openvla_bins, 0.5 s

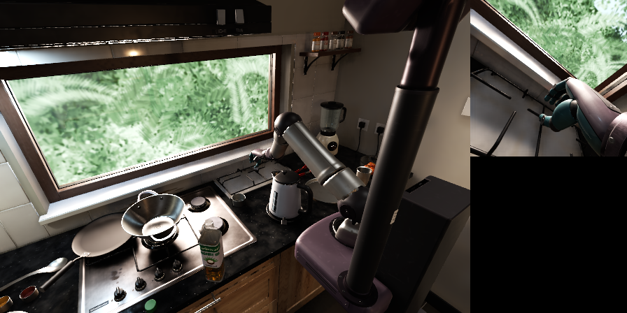R 112 43 1374, -16 66 73, -50 -69 52, 30, tips 15 24 124, 21 69 125, 4 69 125, -12 70 122, -28 72 109. Base. Camera 790, -5 -89 -46

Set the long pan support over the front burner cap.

136 127 139 130 130 131 79 128 128 128 128 128 128 128 128 128 128 128 128 128 128 128 128 128 128
